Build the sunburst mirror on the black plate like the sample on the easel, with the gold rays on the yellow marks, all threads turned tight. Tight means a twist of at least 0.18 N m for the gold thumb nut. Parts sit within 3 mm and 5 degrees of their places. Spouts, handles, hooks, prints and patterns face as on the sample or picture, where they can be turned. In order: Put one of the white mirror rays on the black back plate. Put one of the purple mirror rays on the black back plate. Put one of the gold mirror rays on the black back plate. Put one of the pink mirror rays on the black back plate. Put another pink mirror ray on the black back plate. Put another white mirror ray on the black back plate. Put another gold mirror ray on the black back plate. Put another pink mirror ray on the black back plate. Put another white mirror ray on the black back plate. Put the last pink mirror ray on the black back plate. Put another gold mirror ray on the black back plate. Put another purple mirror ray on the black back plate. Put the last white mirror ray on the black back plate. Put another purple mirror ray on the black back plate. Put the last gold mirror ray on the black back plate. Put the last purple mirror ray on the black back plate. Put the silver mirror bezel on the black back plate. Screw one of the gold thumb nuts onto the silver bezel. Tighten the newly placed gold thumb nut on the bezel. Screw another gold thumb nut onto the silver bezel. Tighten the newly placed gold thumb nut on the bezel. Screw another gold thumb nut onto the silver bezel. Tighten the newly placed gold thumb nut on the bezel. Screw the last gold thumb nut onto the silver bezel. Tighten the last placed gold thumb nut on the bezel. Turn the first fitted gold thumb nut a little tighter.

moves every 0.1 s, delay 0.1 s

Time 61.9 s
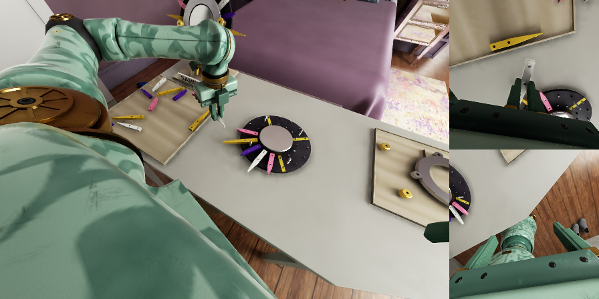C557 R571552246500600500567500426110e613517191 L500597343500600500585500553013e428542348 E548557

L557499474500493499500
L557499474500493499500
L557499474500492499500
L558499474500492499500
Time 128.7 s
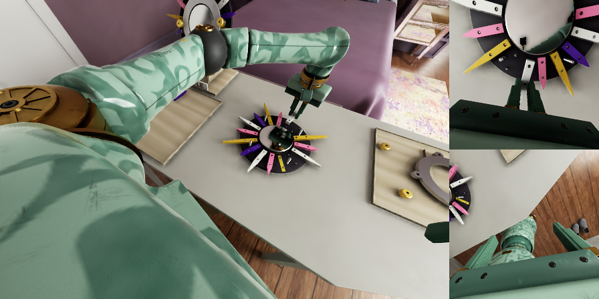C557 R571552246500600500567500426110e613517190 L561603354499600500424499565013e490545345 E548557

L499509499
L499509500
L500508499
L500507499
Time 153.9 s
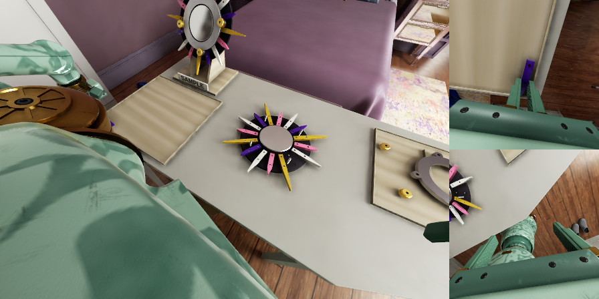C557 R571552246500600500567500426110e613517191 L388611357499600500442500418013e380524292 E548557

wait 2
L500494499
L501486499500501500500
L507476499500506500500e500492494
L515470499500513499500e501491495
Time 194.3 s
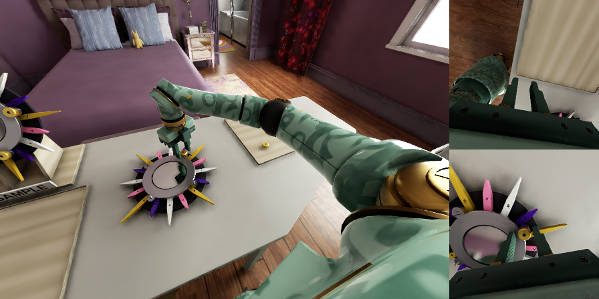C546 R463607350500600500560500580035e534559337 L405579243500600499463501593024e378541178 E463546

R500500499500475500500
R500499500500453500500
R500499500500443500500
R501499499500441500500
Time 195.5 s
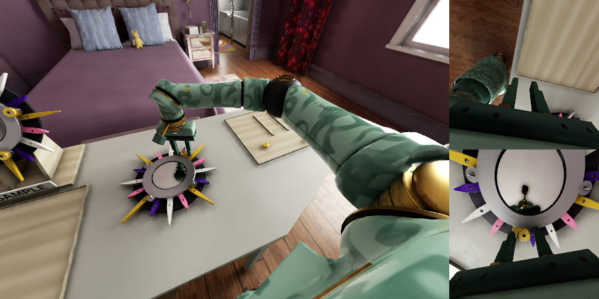C546 R463607350501600500402501483035e534545340 L405579243500600499463501593024e378541178 E463546

R501499499500441501500
R501499499500441500500
R500499500500441500500
R500500500500441500500e499495499
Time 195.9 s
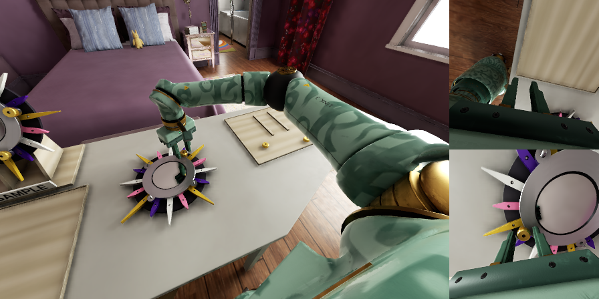C546 R463606350500600500452500412035e534541340 L405579243500600499463501593024e378541178 E463546

R501500500500441500500
R501499499500441500500
R500499499500441500500
R500499500499441500500
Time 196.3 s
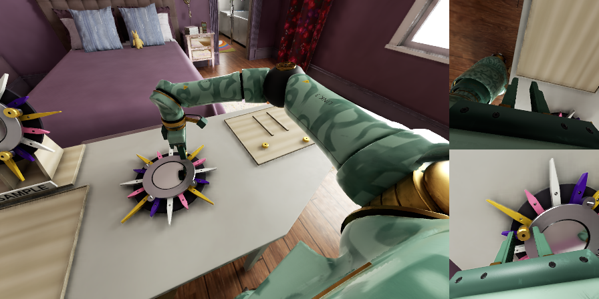C546 R463607350500600500539500408035e533539340 L405579243500600499463501593024e378541178 E463546

R500499500500441500500
R501500500500441500500
R500499499500441500500
R500499500500441500500
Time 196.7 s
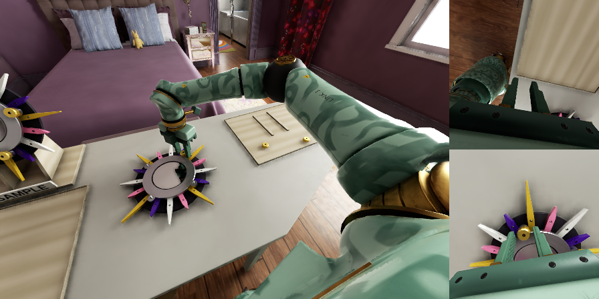C546 R462607350500600500596500473035e532536340 L405579243500600499463501593024e378541178 E463546

R501499500500441500500
R501499500499441500500
R500500499500441500500
R500499499500445500480
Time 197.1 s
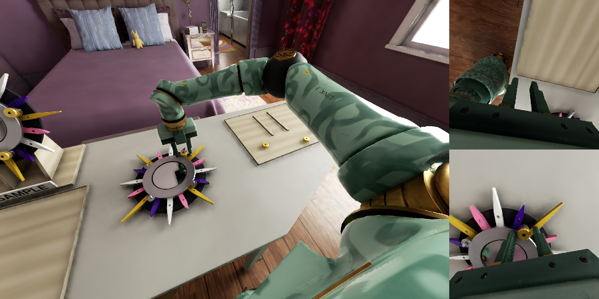C546 R462607350500600500581500558035e532533339 L405579243500600499463501593024e378541178 E463546

R501499499500465500500
hold
hold
R500500499500504500500
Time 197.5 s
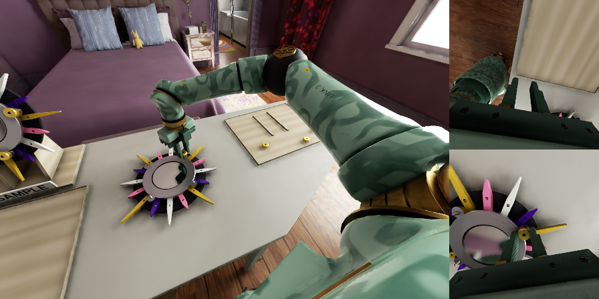C546 R463607350500600500560500580023e532532339 L405579243500600499463501593024e378541178 E463546

R500500499500525500500
R500500499500547500500
R500500499500557500500
R500500499500559500500
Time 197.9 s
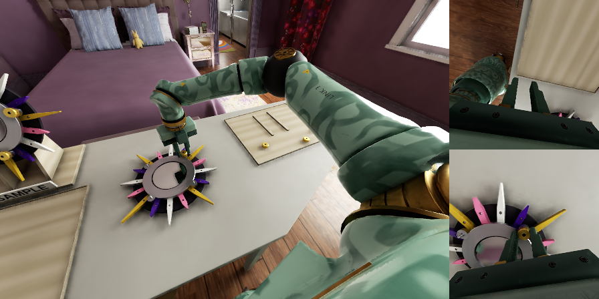C546 R462607350500600500594500534023e532534339 L405579243500600499463501593024e378541178 E463546

R500500500500560500500
R501500500500560500500
R501500500500559500500e502511502
R501500499500559500500
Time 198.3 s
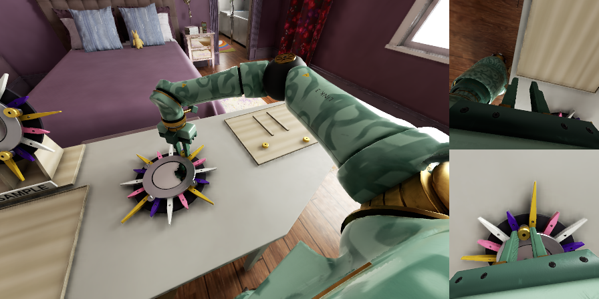C546 R463607350500600500585500447023e533537340 L405579243500600499463501593024e378541178 E463546

R501500499500559500500
R501500499500559500500
R501500499500559500500
R501500499500560500500
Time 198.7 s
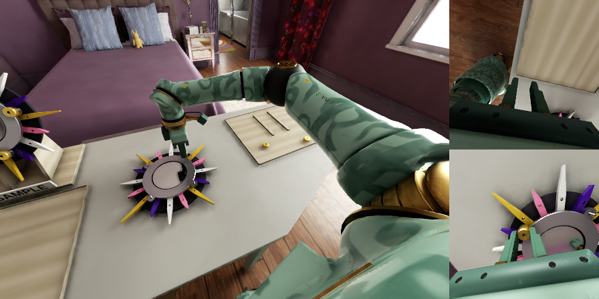C546 R463607350500600500512500401023e534540340 L405579243500600499463501593024e378541178 E463546

R501500499500560500500
R501500499500559500500
R501500499500559500500
R501500499500559500500
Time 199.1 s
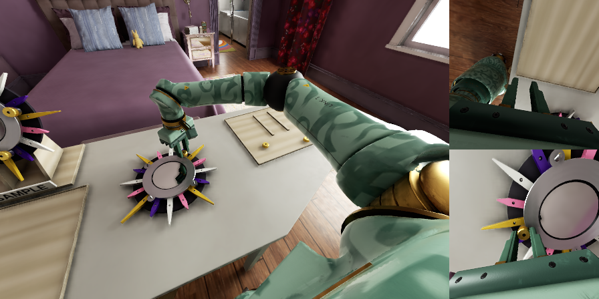C546 R463607350500600500430500429023e534543340 L405579243500600499463501593024e378541178 E463546

R501500499500559500500
R500500498500559500500
R500500498500559500500
R500500498500559500500
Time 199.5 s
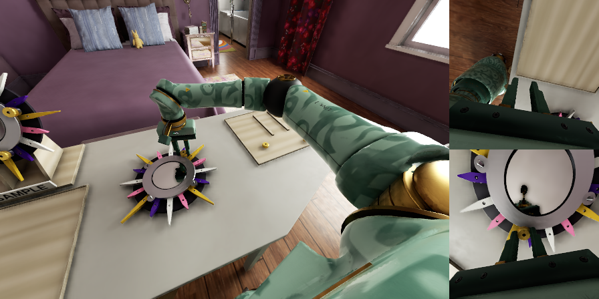C546 R463607350500600500401500510023e534547339 L405579243500600499463501593024e378541178 E463546

R500500498500559500500
R500500499500559500500
R500500499500559500500
R500500499500559500500
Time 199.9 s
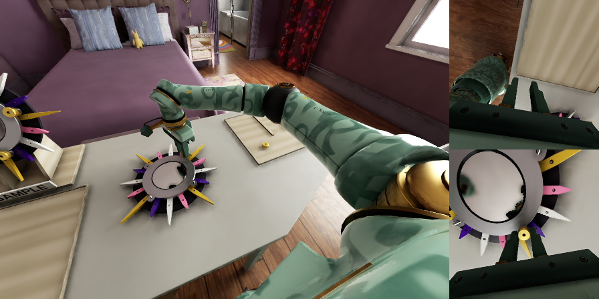C546 R463607350500600500446500584023e534552339 L405579243500600499463501593024e378541178 E463546

R499500499500560500500
R499499499500560500500
R499499499500559500500
R499499499500555501500
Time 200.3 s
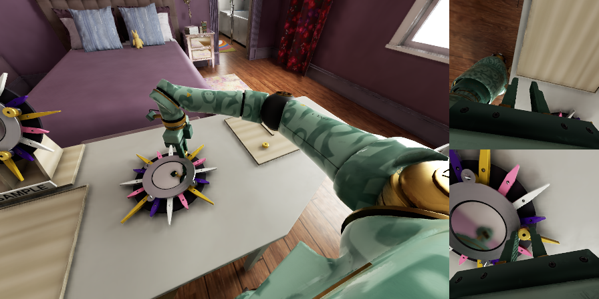C546 R463607350500600500533500595023e534556338 L405579243500600499463501593024e378541178 E463546

R499499499500534501500
R499499499500512500500
hold
hold
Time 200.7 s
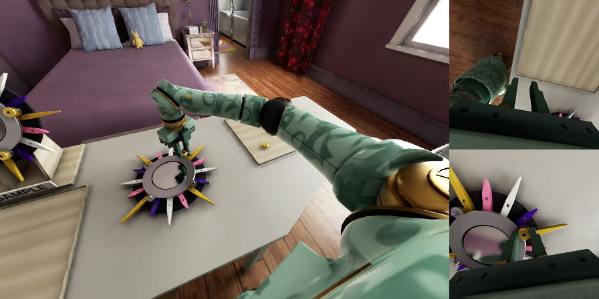C546 R463607350501600500560500580023e533558337 L405579243500600499463501593024e378541178 E463546

R499499500500499501513
hold
hold
hold
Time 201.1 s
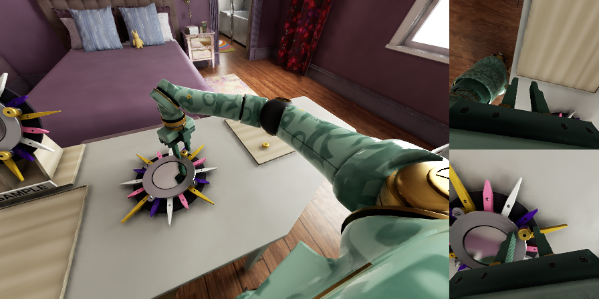C546 R463607350500600500560500580036e534558337 L405579243500600499463501593024e378541178 E463546

R501497499
R501491499
R503484500500496500500
R507478501500489499500
R514479502500478499500
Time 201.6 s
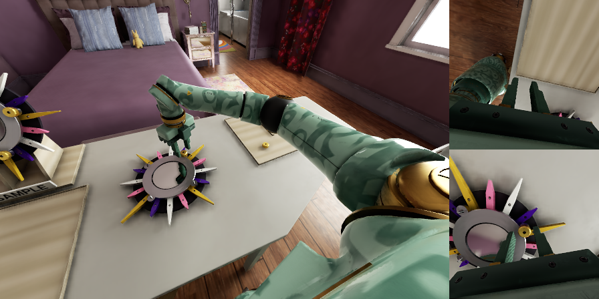C546 R464602350500600500556500583036e535554339 L405579243500600499463501593024e378541178 E463546

R523486504500467500500e523489506
R532493506500460500500e532493505
R538498507500457500500
R541499507500456500500
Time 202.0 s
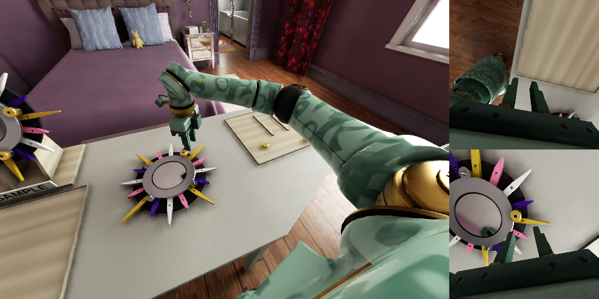C546 R474597352500600500507500600036e548550341 L405579243500600499463501593024e378541178 E463546

R542500507499456499500
R541499507499456499500
R541499507500456500500
R541499507500457500500
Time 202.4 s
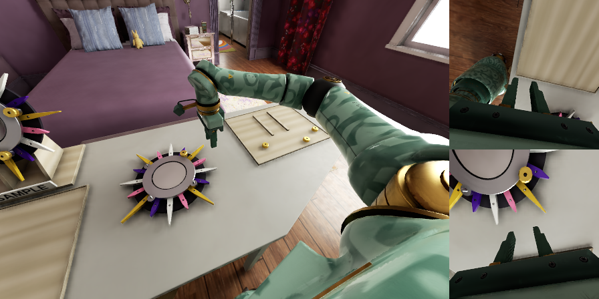C546 R492597356500600500444500583036e566546340 L405579243500600499463501593024e378541178 E463546

R541500507500457499500
R541500507500456499500
R541499507500456500500
R541499507499456500500
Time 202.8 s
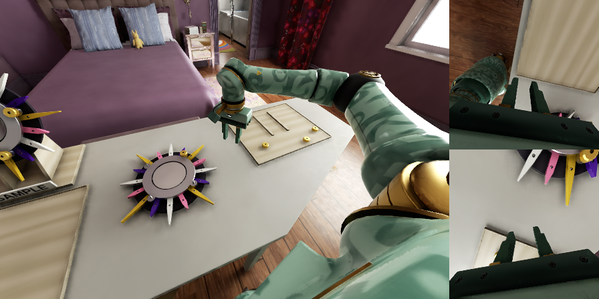C546 R511597359500600500405500531036e582542336 L405579243500600499463501593024e378541178 E463546

R541500507500456500500
R541503507500456500500
R541507507500456499500
R537511507500457500500
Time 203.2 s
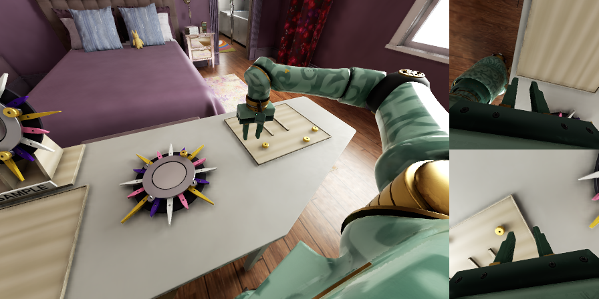C546 R529598362500600500406500465036e595540329 L405579243500600499463501593024e378541178 E463546

R532514506500457500500
R524512504500463500500
R515508502500473499500
R508504501500484499500
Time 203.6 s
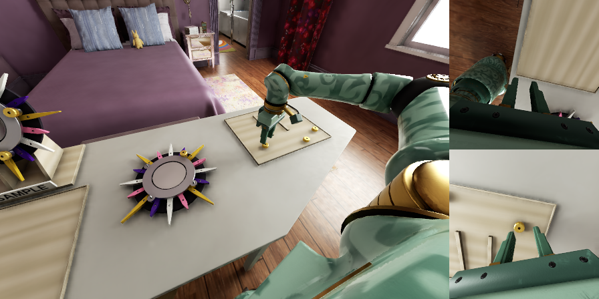C546 R541604365500600500441500419036e601541325 L405579243500600499463501593024e378541178 E463546

R504501500500493500500
R501500500
hold
hold
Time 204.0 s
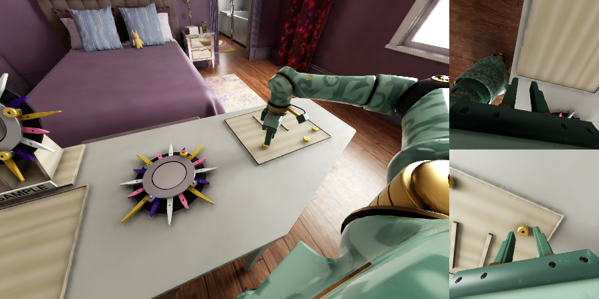C546 R542605365500600500450500414036e601541324 L405579243500600499463501593024e378541178 E463546

hold
R499503501
R498507503
R497511505
R497514505
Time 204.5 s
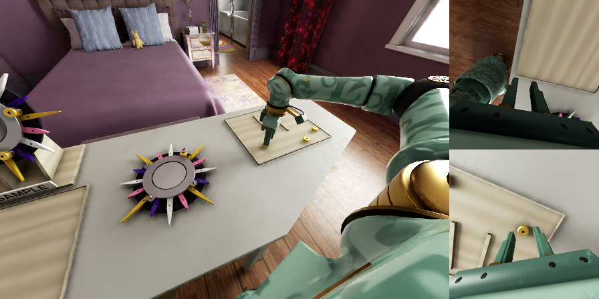C546 R542607366500600500449500414036e600541325 L405579243500600499463501593024e378541178 E463546

R498514503
R499511501
R500507500
R500504500
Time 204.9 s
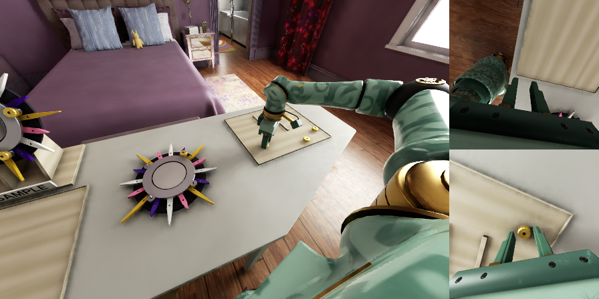C546 R541612368500600500450500414036e598543326 L405579243500600499463501593024e378541178 E463546

R500502499
hold
hold
R501500500500500500479
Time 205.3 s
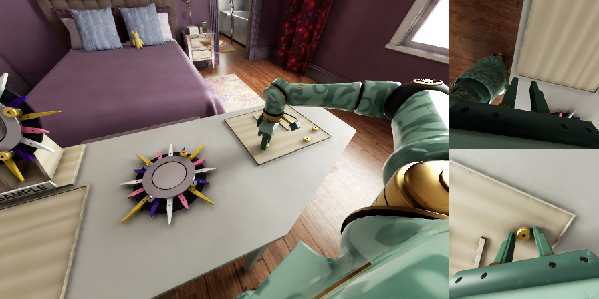C546 R541613367500600500450500414036e598543326 L405579243500600499463501593024e378541178 E463546

hold
hold
hold
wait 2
R500493499
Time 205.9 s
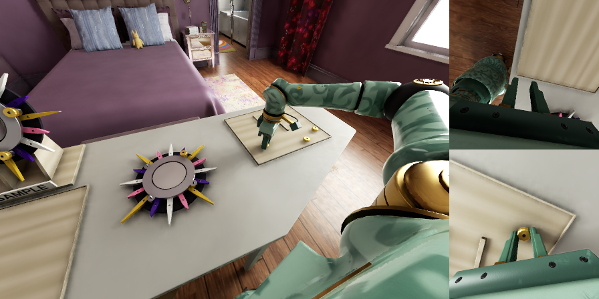C546 R541614368500600500450500414025e598543326 L405579243500600499463501593024e378541178 E463546

R499486499501499500500
R495475497501493500500
R489466493500485500500
R479469487499474500500
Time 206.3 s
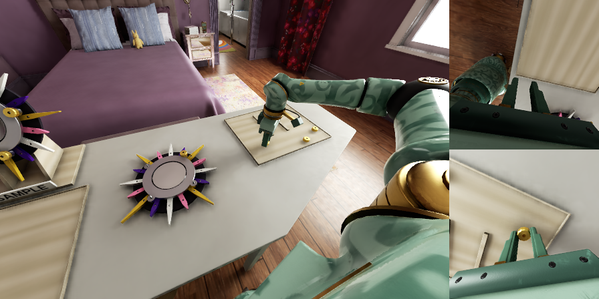C546 R539606367500600501456501410025e599541326 L405579243500600499463501593024e378541178 E463546

R469477481499465500500e485492511
R460487476500460500500
R455495472500459500500
R454499471500459500500
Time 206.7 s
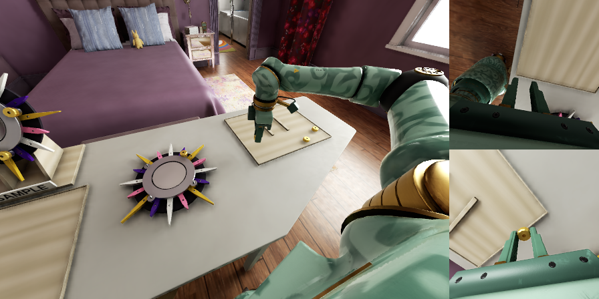C546 R525597358500600501509501400025e590539332 L405579243500600499463501593024e378541178 E463546

R454500471499459500500
R454500471499459500500
R454499471500459501500
R454499471500459501500
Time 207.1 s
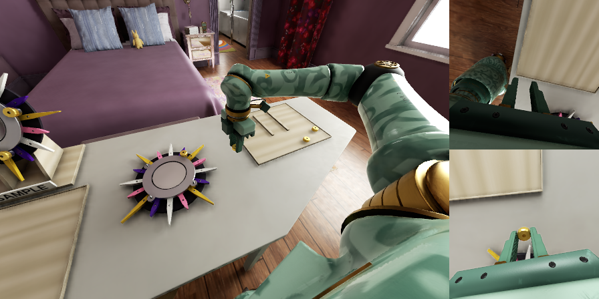C546 R504597345501600500566500425025e574538339 L405579243500600499463501593024e378541178 E463546

R454499472499459500500
R454500472499459500500
R454500471500459501500
R454499471500459501500
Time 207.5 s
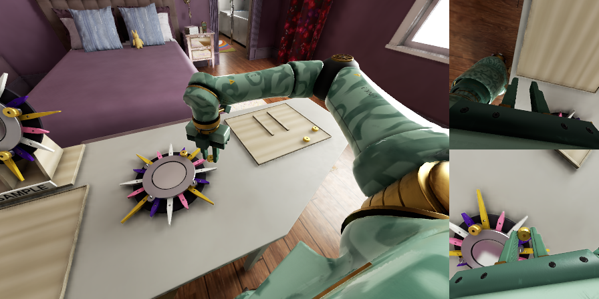C546 R484597332501600500598499478025e552536342 L405579243500600499463501593024e378541178 E463546

R454499472500458500500
R454500472500458500500
R454500472500459501500
R457502473499459501500
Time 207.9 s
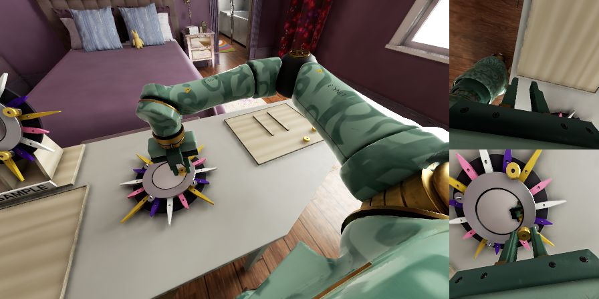C546 R463597320501600500591499540025e529533338 L405579243500600499463501593024e378541178 E463546

R460505475499460501500
R468507481500463501500
R477508486500468501500
R487506492500479501500
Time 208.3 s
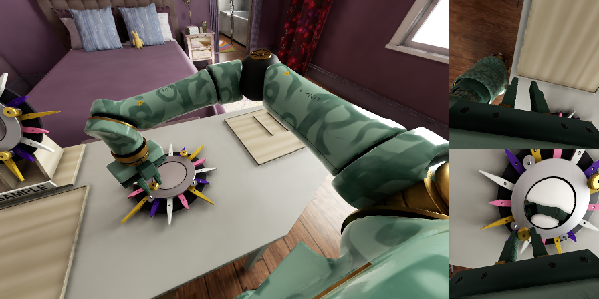C546 R447600310500600500554500584025e514533332 L405579243500600499463501593024e378541178 E463546

R495503497500491500500
hold
R501500500500500500500
hold
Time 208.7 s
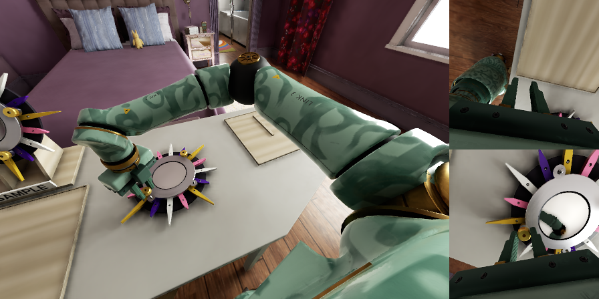C546 R445602309500600500542500591025e512533331 L405579243500600499463501593024e378541178 E463546

hold
R502500498
R503501497
R502503498
R502505499
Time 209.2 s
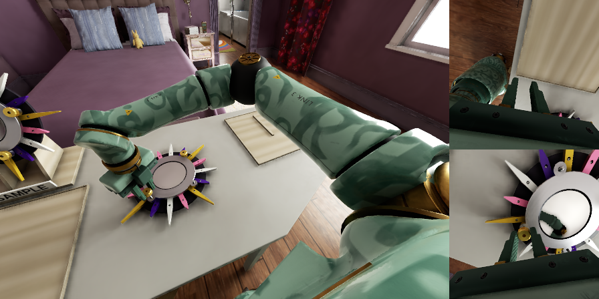C546 R445602308500600500542500591025e512533331 L405579243500600499463501593024e378541178 E463546

R501507499
R501507500
R500506500
R500505500
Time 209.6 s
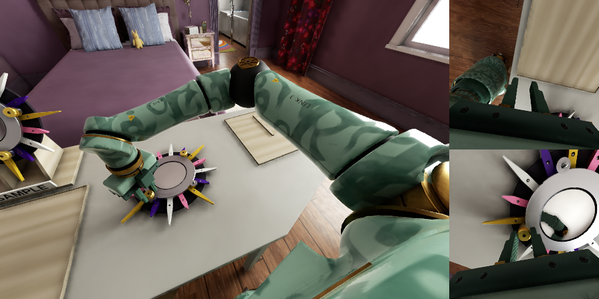C546 R446606308500600500542500591025e512535331 L405579243500600499463501593024e378541178 E463546

R500504499
R500503499
hold
hold
R501502500500523500500
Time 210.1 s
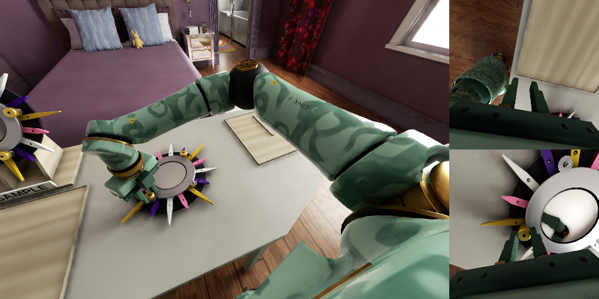C546 R446607308500600500542500591025e512536331 L405579243500600499463501593024e378541178 E463546

R501502500500547501500
R500502500500557501500
R500502500500558500500
R500502499500557500500e502515501
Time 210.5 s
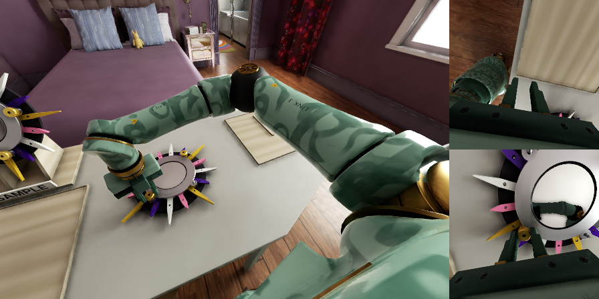C546 R446607308500600500589500545025e513539332 L405579243500600499463501593024e378541178 E463546

R500502499500557501500
R500502499500557501500
R500502499500557500500
R500502499500558500500e502516499
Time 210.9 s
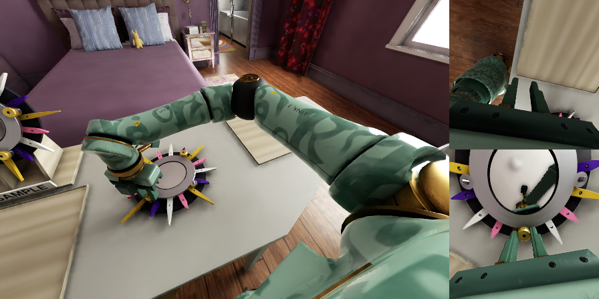C546 R446607308500600500593500462025e514545332 L405579243500600499463501593024e378541178 E463546

R500502499500558501500
R500501499500557500500
R500501499500557500500
R500501499501557500500e501518497
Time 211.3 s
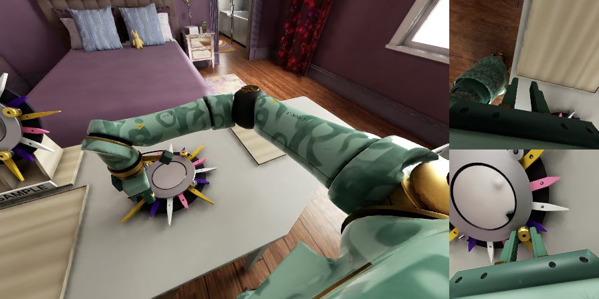C546 R446607308500600500532500405025e514551331 L405579243500600499463501593024e378541178 E463546

R500501499500558500500
R500501499500558500500
R500501499500557500500e500509497
R500501499500557500500e500502499
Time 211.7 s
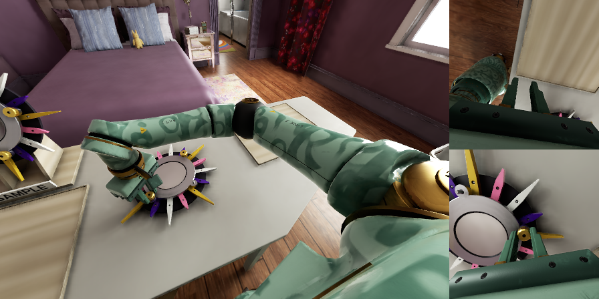C546 R446607308500600500449500414025e515557330 L405579243500600499463501593024e378541178 E463546

R500501499500558500500e500500500
R500501499500557500500e500502499
R500501499500557500500e500502499
R500501499500557500500e500500500
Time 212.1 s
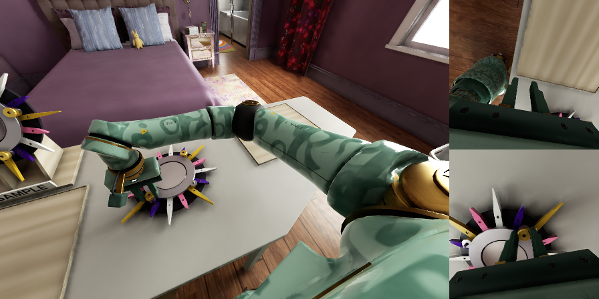C546 R446607308500600500402500483025e515557330 L405579243500600499463501593024e378541178 E463546

R500501499500557500500e499500500
R500501499500557500500e500502500
R500501499500557500500e500503499
R500501499500557500500
